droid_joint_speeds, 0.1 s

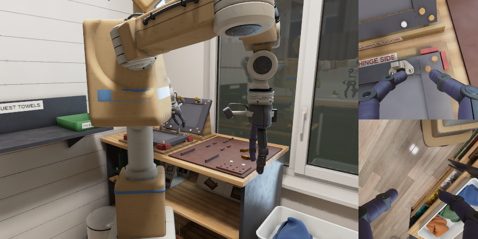R joints 103 54 -103 122 -84 5 77, 323 -330 1091, 0 0 -100, 17 99 0, 61, tips 0 -39 146, 0 38 147. L joints 31 105 -88 121 -15 -38 -143, 204 613 985, 33 38 -86, 61 -79 -12, 32, tips 0 24 146, 0 -24 147. Torso joints 665. Base. Camera 90 -879 1310, 7 98 -19, 100 -7 0

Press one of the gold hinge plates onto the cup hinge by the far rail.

[0.00, 0.00, 0.00, 0.01, 0.00, 0.00, 0.01, 0.52, 0.000, 0.000, 0.000, 0.000, 0.000, 0.000, -0.02, -0.30, 0.00, 0.09, 0.10, -0.46, -0.07, 0.75, 0.000, 0.000, 0.000, 0.000, 0.000, 0.000, 0.000, 0.000, 0.000, 0.00]
